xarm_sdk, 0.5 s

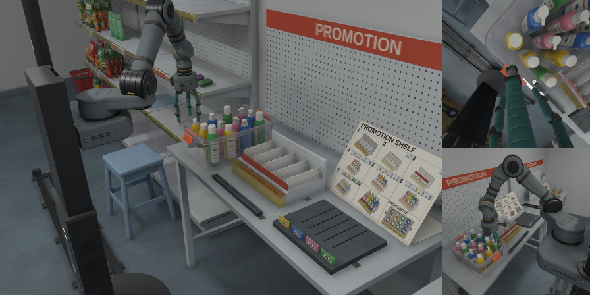R 469 127 210, 1 1 -100, 100 -2 1, 80. Base. Camera -271 -1465 944, 44 78 -45, 86 -51 -5
arm.set_servo_cartesian([468.6, 126.7, 209.9, 179.6, -0.4, 89.1])
arm.set_gripper_position(534)
base.move(0.0, 0.0, 0.0)

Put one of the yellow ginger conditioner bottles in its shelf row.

arm.set_servo_cartesian([526.0, 99.0, 215.1, 178.0, -5.7, 95.8])
arm.set_gripper_position(366)
base.move(0.0, -0.1, 0.0)
